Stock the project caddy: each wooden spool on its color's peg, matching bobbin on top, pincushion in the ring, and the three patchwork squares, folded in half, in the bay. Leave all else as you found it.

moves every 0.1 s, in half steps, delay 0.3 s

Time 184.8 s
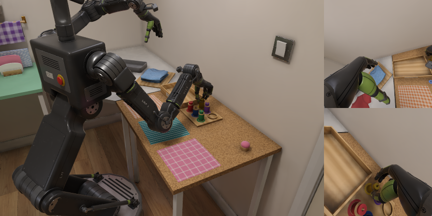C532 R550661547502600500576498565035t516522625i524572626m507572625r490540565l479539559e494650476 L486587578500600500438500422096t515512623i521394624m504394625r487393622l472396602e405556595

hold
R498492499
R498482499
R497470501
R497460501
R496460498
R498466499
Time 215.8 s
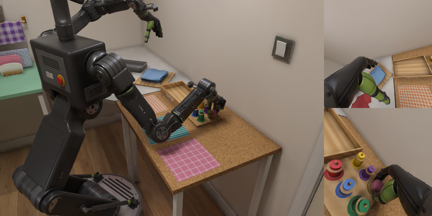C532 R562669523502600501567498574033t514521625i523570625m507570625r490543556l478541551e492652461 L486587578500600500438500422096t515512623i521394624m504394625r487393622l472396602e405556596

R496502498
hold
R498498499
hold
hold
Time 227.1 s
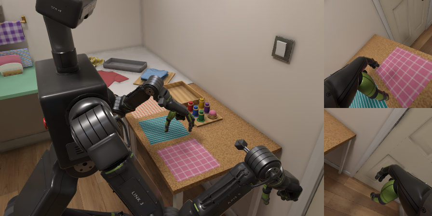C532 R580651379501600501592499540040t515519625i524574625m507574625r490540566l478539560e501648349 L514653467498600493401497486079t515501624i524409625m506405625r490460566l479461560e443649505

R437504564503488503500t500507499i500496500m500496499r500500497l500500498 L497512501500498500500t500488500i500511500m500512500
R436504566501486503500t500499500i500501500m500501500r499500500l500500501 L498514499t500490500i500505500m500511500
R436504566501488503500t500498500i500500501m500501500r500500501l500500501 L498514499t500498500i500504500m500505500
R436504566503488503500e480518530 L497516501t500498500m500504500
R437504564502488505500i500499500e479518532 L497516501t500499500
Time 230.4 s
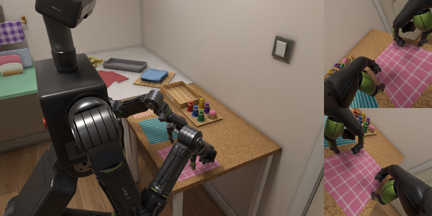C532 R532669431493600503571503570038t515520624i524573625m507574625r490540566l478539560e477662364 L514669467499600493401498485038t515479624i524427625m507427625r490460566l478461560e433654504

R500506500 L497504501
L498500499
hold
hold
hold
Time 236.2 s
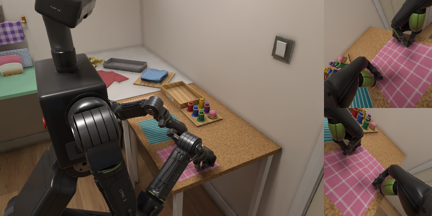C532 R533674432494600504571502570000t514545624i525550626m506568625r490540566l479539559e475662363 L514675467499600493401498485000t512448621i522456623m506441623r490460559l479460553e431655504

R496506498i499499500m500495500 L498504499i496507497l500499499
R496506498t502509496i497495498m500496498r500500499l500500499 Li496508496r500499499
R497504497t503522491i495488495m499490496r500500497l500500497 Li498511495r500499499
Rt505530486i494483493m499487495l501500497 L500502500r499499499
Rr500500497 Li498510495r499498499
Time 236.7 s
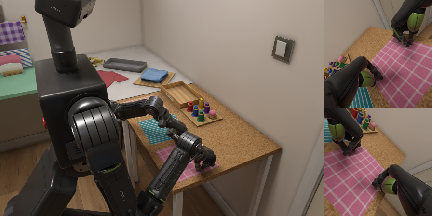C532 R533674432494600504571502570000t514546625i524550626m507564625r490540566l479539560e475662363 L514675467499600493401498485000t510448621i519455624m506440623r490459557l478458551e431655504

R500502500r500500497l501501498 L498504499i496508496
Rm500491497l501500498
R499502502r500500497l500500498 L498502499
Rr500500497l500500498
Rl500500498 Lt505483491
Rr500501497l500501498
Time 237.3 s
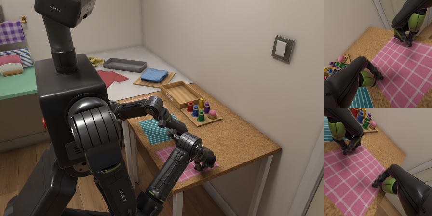C532 R533675431494600503571502570000t513551623i523545624m506559623r490540561l479539555e475662363 L514675467499600493401498485000t513447621i523457623m506441623r490457556l478458551e431655504

Rl500501498
hold
Rr499501499l500501499
R497500501l500501499 L498500499
R497496501r499501499 L498496499
R497490501r500502499 L500490500
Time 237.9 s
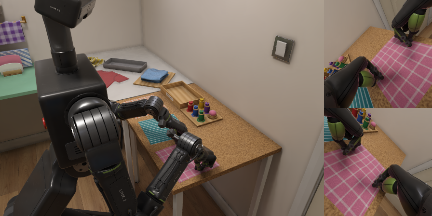C532 R533675431494600503571502570000t513551623i523545624m506558623r490541557l478541552e475662363 L514675467499600493401498485000t513447621i523457623m506441623r490457556l478458551e431655504

R499484502m499491496 L500484500
R500482500 L500482500
R498482499 L498482499
R498482499 L498482499
R500482500t503504497i499500499m500499499r500500501l500500501 L498482499t505486493i497505497m500508496r500499499l500499499
R500482500r500499502l501499502 L498482499t503494498i499500498m500503498r500499498l500499498
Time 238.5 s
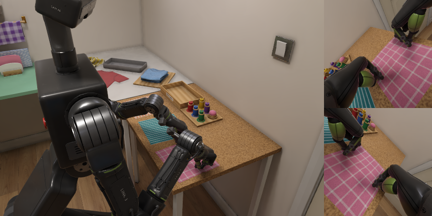C532 R533672431493600503571503570000t513552623i523545624m506559624r490543556l478542551e477662364 L514672467498600493401497485000t513447620i523457623m506440624r490457556l478458551e432654504

R498484499t503505497i499499499m500498499r500500501l501500501 L500484500t502503502i501497499m500499500
R498490499t503509495i499497499m500496499r500501498l500501498 L500490500t501506504i503495501m499498502r500501500l501500500
Rt502500499i501501501m500500501l500501498 Lt501507503m499499501r500501503l501501502
Rt502496501i501503502m500502501 Lr500502504l501502504
Rt501496501r500499502l501499502 Lm500501499r500501504
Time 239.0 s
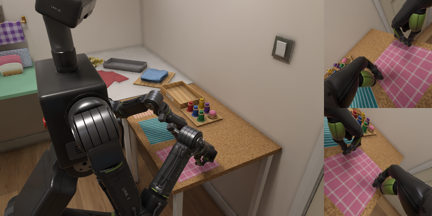C532 R533668431493600503571502570000t513551622i523546623m506560624r490542557l479541552e479661365 L514668467498600493401497485000t513446621i523456622m506438624r490456554l478457549e434653504

Ri501503501m500501500r500499503l501499503 Lr500501503l501501503
Rr500499504l501499503
Rr500499503l500499502 Li502498501m500501500
Ri502503501 Lt500510503i503491503m500503499r500500501
Rm501499500l500499501 Lt498526506i503474506m500511487r500500501
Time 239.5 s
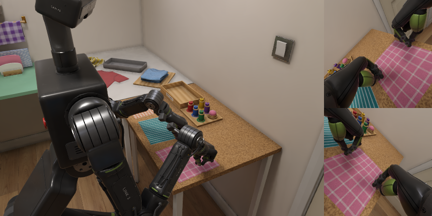C532 R533668431493600503571503570000t511549622i523546624m506562625r490542558l479541552e479661365 L514668467498600493401497485000t513449622i524453623m505438625r490458559l479459554e434653504

Lt499545504i498457504m500517468r500500502l500500502
Lt502548499i493455499m501514457
Lt503535497i492468496m501507467r500500502l500500503
Li495481495m501501482r500500502
Lt501511497i495492497m500500493r500500502
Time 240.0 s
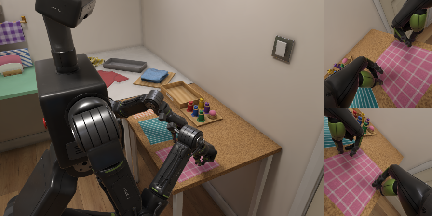C532 R533668431493600503571503570000t512548622i524546624m506561625r490541560l479540554e479661365 L514668467498600493401497485030t511482628i526420629m505453602r490458561l479460555e434653504

Lr500500502l500500501
Lm500500498
Lt501502500i498497499l500501501
Lr500501501
Ri502505502
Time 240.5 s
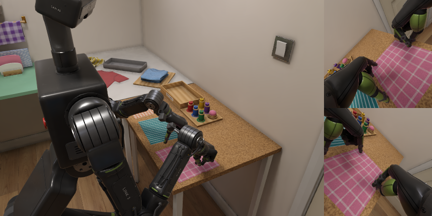C532 R533668431493600503571503570000t512548622i524546624m507561625r490541560l479540554e479661365 L514668467498600493401497485070t514511623i517397625m506456575r490458564l478460558e434653504

Rt501490503i503512504m499495496 Lr500501501l501501501
Rt500474505i502530505m498484482r500500502l500500501
Rt501452503i497545501m499481464l500500502
Rt502457500i490546496m501488459l500499504
Rt503467497m501497471r500500502l501499504
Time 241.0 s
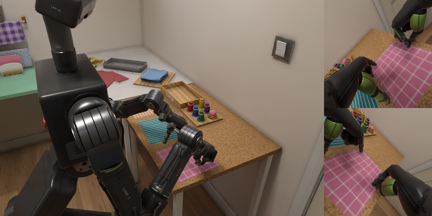C532 R533668431493600503571503570000t513544623i526554627m506558622r490541560l479540554e479661365 L514668467498600493401497485072t515512623i515394624m506456574r490460565l479461559e434653504

Rt501481496i494517495
Ri497509497m500500495r500500502
Rt500494499i498506498m500501497r500500502
hold
Rr500499501
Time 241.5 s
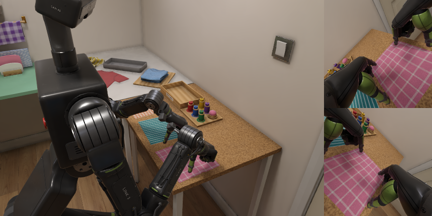C532 R533668431493600503571503570065t515492624i517600626m506543577r490541563l479539559e479661365 L514668467498600493401497485072t515512623i515394624m506456574r490460566l479461560e434653504

Rr500499501
Rt500513502i499492502 Lt500487502i500507502
R498500499500502500500t500517502i499489502 L496500498500498500500t500484502i500512502
Rt500515501i500488501 L496500500498496499500t500485501i500512501
R498502499503504499500t500510500i500489500 L496500500498494499500t500490500i500512500
R498502499503506499500t500509499i500490499 L496502500499492497500t500491500i500511500
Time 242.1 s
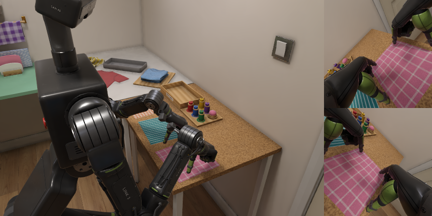C532 R533668431493600503571503570063t515494624i515601625m506543575r491540566l479539559e479661365 L514668467498600493401497485064t515506624i515398625m506456574r490460566l479461560e434654504

R498502499502506501500t500506500i500489500 L496504498499492497500t500495500i500511500
R498502499502508501500t500505500i500496500 L496504500499492497500t500496500i500505500
R499504497502508501500t500501500i500498500e492502492 L496504500498490499500i500504500
R497506497503508499500t501509499i501492499m500500498r500500499l500501499e496500485 L494504499498488499500t500498500
R497506497504510500500t500499500i500499500m500500499r500500501l500501500e497500483 L494506499497486497500t500498500
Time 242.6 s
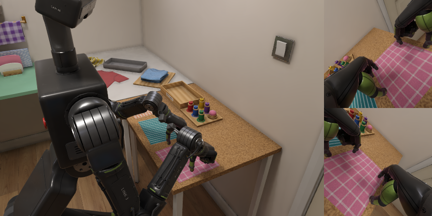C532 R533669431493600505575502567038t515511624i515583625m506543575r491540566l479539559e476662365 L514669467500600491402498479038t515490625i515417626m506456574r490460566l479461560e432655503

R499506497504510500500t501511499i501488499m500500498r500500499l500500499 L494506499497488497500i500504500
R499506497502510501500t500498500i500502500m500500501r500500501l500500501 L493506501499488497500t500501500i499500500
R498506499502510501500t500498500 L495506502499488497500t500495499i500506499
R498504499502508501500l500500501 L496506500496490498500t500499500i500498500
R498502499503506499500 L496502498498490499500i500498500
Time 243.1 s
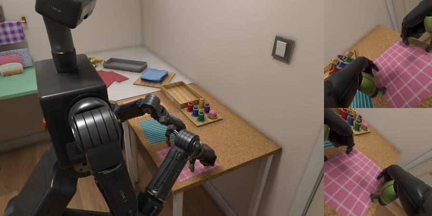C532 R533671430493599509580500560027t515517624i516575625m506544573r491540565l479539559e474662362 L513671467503599489405500468034t515488625i515421626m506456574r490460566l479461560e429657500

R499502497503506499500 L496502498499492497500
R499502497502506501500 L496502500499494497500
R498502499502504501500 L496502500498494499500
R498502499502504501500 L497500501
L497500501500498500500
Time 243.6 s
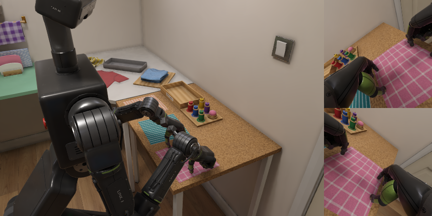C532 R533672430494599511584499554033t515513624i515580625m506544574r491540566l479539560e472663363 L512672466506599488409501460034t515487625i515420625m506456574r490460566l479461560e427658498

hold
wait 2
R499500502 L500500500
R499502502 L500502500
R497504501 L501504498
R498504499 L499506497
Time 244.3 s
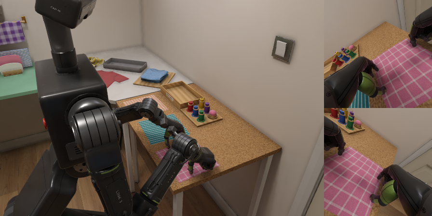C532 R533673430493599512585499552033t515513624i515580625m506544574r491540566l479539560e471663363 L511673467507599487410501457034t515487625i515420625m506456574r490460566l479461560e427659497

R498504499 L498504499
R497504501 L497504501
R497506501 L500504500
R497506501 L498506499
hold
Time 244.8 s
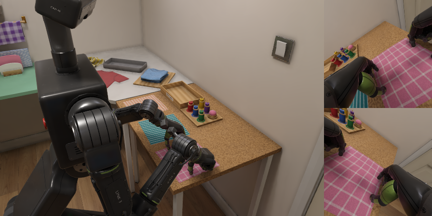C532 R533674430493599512585499552033t515513624i515580625m506544574r491540566l479539560e470663362 L512674466507599488410501457034t515487625i515420625m506456574r490460566l479461560e426659497

Lt500500499
L500506500
hold
hold
hold
R499508502i499501501
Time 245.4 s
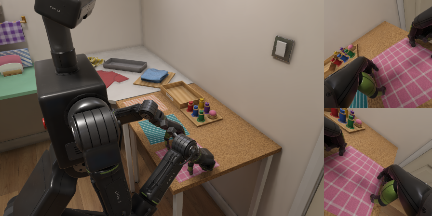C532 R533674430493599512585499552033t515513624i515580625m506544574r491540566l479539560e470663362 L512675466507599488410501457034t515487624i515420625m506456574r490460566l479461560e426659497

R499508502499500502500 L498508499500500500500t500499501
Rt501500501
L500510500
R500510500
L500510500
hold
R500512500497500501500i501502500
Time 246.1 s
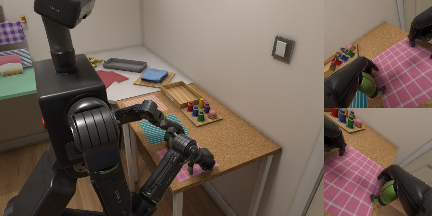C532 R533674430493599512585499552033t515513625i514580626m506544574r491540566l479539560e470663363 L512674466507599487410501457034t515487624i515419625m506456574r490460566l479461560e426659497

Rt502500500 Lt501499500
hold
Ri500503500 Li501501500
R497510501
L500508500501500503500
Rt501500500i500503500
hold
Rt501500499
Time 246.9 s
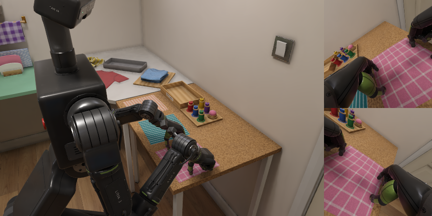C532 R533674430494599512585500552033t515513625i515580625m506544574r491540566l479539560e470663363 L512674466507599487410501457034t515487624i515420625m506456574r490460566l479461560e426659497

Ri500503500
hold
Li499500500
Rt500502500i500500501 Lt501497500i500503500
Rt500505500i500496500 L500510500t500490500i499505500
R500510500t500505501i500495500 Li500505500
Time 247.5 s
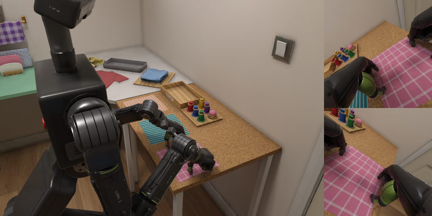C532 R533674430494599512585499552034t515513624i515580625m506544574r491540566l479539560e470663363 L512674466506599488410501457034t515487624i515420625m506456574r490460566l479461560e426659497

Ri500495500 Lt500498500
Rt499504500 L499510502t501501500i501505500
R500512500t499504500i500495500 Li500505500
Ri500495500 Li500505500
Rt500501500 Li500505500
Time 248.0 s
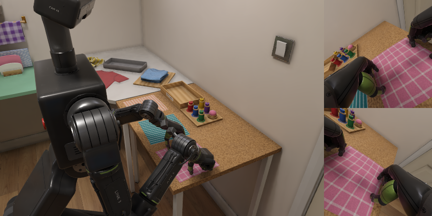C532 R533674430494599512585499552030t515516624i515578626m506544574r491540566l479539560e470663363 L512674466506599488410501457032t515486625i515422625m506457574r490460566l479461560e427659497

R498510499i501494500 Li500506500
L498510499499500502500
Ri500494500 Lt500498500i500503500
Rt500509499i501492499m500500499r500500499 Lt501486498i502513497m500500498r500500499l500499499
Rt501520497i502481496m500500497r500500497l500500497 Lt502475495i503524494m500500497r500500497l501500497
Rt502530493i504471492l501500497 Lt503468493i504529491m500500497
R498510499t502528492i503473491m500500497r500500497 Lt502471493i502521493m500500497r500500497l501500497
Rt501521494i502484495m500500497r499500497l501501497 Lt501484496i501510497m500500497r500500497l501500497
R502506501t500506499i500496500m500500497 L499504502t500496500i500502501m500500497
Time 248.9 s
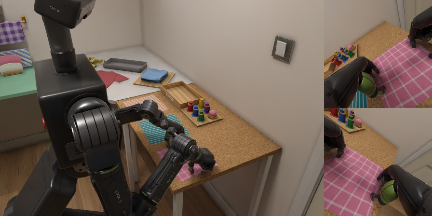C532 R532675430493599512585499552017t516523624i516566624m506543572r491540564l479539558e470663363 L511675466506599487410500457012t516475623i517441622m506457572r490460564l479461558e426659497

Rt500502501i500500502m500500497r500500497 L499506502t500499501i500499502m500500497r500500497l500500498
R500508500499500502500t499500501i499502502m500500497r500501497l500500498 L499508502t499501501i499497502m500500497r500500497l500500498
Rt499498502i499503502m500500497l500500498 Lt499503502i499497503m500500497
R500510500t499497502i499503502m500500497r500501498l500500498 Lt499505502i499496503r500499498l500499499
Rt499496502i499504502m500501499r500501499l500501499 Li499495503m500499499r499498500
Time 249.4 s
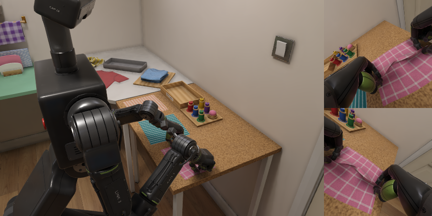C532 R532675430493599512585500552000t517538621i517553622m506544568r490540560l479540555e470663363 L512675466507599487410500457000t517463621i517448621m506456567r490460560l479461554e426659497

Rm500500501r500501501l500500501 Li499495502m500500502r499498501l500499501
Rm500500503r500500502l500500502 Lm500500503r500500503l500500502
R500510500t500503499i501497499r500500503 Lt499496500i500502500m500500503l500500502
R500508500t501513496i502488495m500500501r500500501 L499508502t501487496i502511496m500500501r500500501
R500506500t502520492i504480491m500500498r500501498l500500499 Lt502479492i504518491m500499498r500499498l500499499
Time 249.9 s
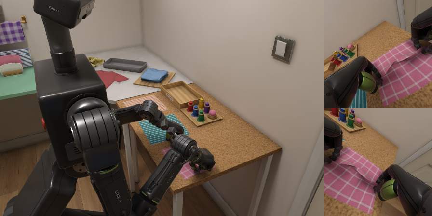C532 R532675430493599512585500552000t516538622i517554623m506544566r490542559l478541553e470663363 L512675466507599487410501457000t516464622i517449623m506456566r490458559l479460553e426659497

Rm500500497l500501498 L499506502t502478491i504519490m500500497l501499498
Rt502521491i504480490 Li504519490m500500497r500499497
Ri504479490m500501498r499501498l500501498 Lt502477491i504520490m500500497l500499498
R500504500t502522491m500501498r499501498 Lr499499498
L499506502m500499498l500499498
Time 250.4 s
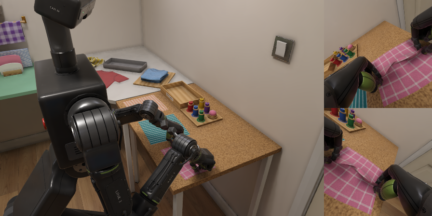C532 R533675431492599512585500552000t516538622i517553623m506544565r490542558l478541553e471663363 L512675466507599487410500457000t516463623i517449623m506456565r490458558l479459553e426659497

R500506500t502523490 Lt502476490i504521489
Ri504478489m500500499r500500499 L499504502
Li504522489r500500499
hold
hold
Lt502475489i504522488
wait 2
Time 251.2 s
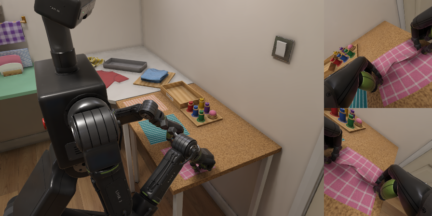C532 R533675431493599512585500552000t516538623i517553624m506545563r490543556l478542551e471663363 L512675466507599487410500457000t516463623i517450624m506455563r490457556l478458551e426659497

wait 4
R498502499e504496491 L499502502
R498498499e511494485 L499498502
R500492500e515494485 L499492502
R500488500t502524490e518496488 L500488500
R500484500 L498484499
R498482499 L498482499
R498480499i504477488 L500480500
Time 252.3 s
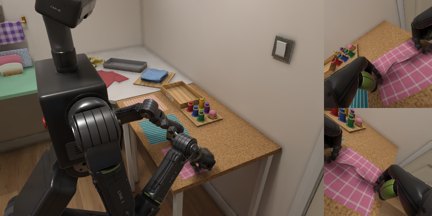C532 R533674430492599511585501552000t516538623i517553624m506545563r490543556l478542551e474662360 L512673466506599487410500457000t516463623i517450624m506455563r490457556l478458551e427659497

R499478502 L500480500
R499480502 L500480500
R498480499t502524489i504476488 L498480499
R500480500 L498480499
R500482500 L500482500
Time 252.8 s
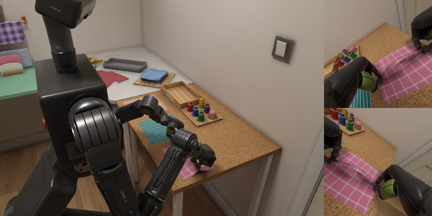C532 R533669431492599511585501552000t516539623i518553624m506545563r490543556l478542551e476662361 L512669466506599487410500457000t516463623i517450624m506455563r490457556l478458551e429658497

L500488500
L497496501
R497498501
hold
hold
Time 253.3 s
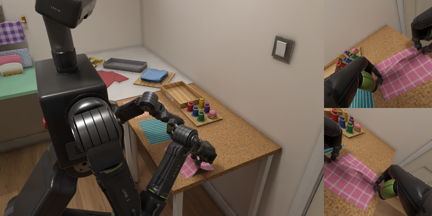C532 R533666430492599511585501552000t516539623i517553624m506545563r490543556l478542551e478661362 L512665466506599487410500457000t516463623i517450624m506455563r490457556l478458551e431658496

hold
hold
hold
hold
hold
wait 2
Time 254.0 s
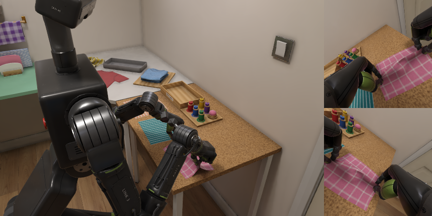C532 R533666431492599511585501552000t516539623i517553624m506545563r490543556l478542551e478661363 L512666466506599487410500457000t516463623i517450624m506455563r490457556l478458551e431658496

hold
hold
hold
hold
hold
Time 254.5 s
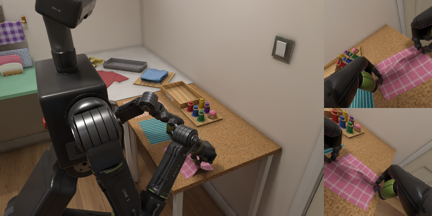C532 R533666430492599511585501552000t516539623i517553624m506545563r490543556l478542551e478661363 L512666466506599487410500457000t516463623i517450624m506455563r490457556l478458551e431658496

hold
hold
hold
hold
hold
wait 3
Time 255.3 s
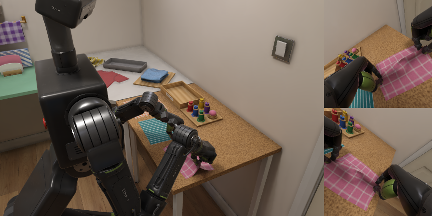C532 R533666430492599511585501552000t516539623i517553624m506545563r490543556l478542551e478661363 L512666466506599487410500457000t516463623i517450624m506455563r490457556l478458551e431658496

hold
hold
hold
hold
hold
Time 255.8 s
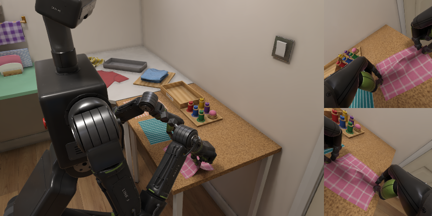C532 R533666430492599511585501552000t516539623i517553624m506545563r490543556l478542551e478661363 L512666466506599487410500457000t516463623i517450624m506455563r490457556l478458551e431658496

hold
hold
hold
hold
hold
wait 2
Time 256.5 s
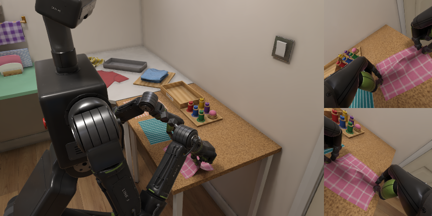C532 R533666430492599511585501552000t516539623i517553624m506545563r490543556l478542551e478661363 L512666466506599487410500457000t516463623i517450624m506455563r490457556l478458551e431658496

hold
hold
hold
hold
hold
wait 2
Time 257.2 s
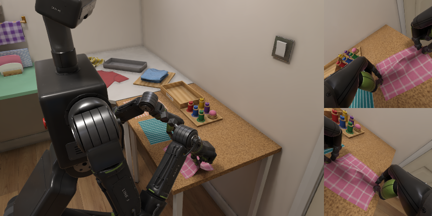C532 R533666430492599511585501552000t516539623i517553624m506545563r490543556l478542551e478661363 L512666466506599487410500457000t516463623i517450624m506455563r490457556l478458551e431658496

hold
hold
hold
hold
hold
